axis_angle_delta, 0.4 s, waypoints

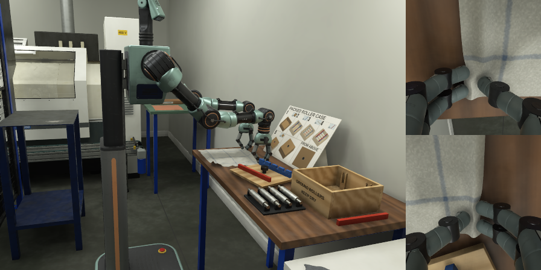R 613 -134 17, -1 0 -100, 100 -10 -1, 6, tips 0 -12 145, 12 11 147, -12 10 147. L 634 111 16, -1 0 -100, -99 10 1, 9, tips 0 13 145, 12 -12 146, -12 -13 146. Base. Camera -140 -1494 525, 30 92 -24, 95 -30 3

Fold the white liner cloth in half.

right position: -0.6 0.0 -0.2; rotation: -0.90 -0.09 -0.42 0.1; gripper: 0.0; thumb: 0.0 0.6 0.0; index: 0.0 -0.8 0.0; middle: 0.0 -0.8 0.0
left position: -0.6 0.0 -0.2; rotation: 0.25 0.95 -0.17 0.3; gripper: 0.0; thumb: 0.0 -0.7 0.0; index: 0.0 0.7 0.0; middle: 0.0 0.6 0.0
base: 0.0 0.0 0.0
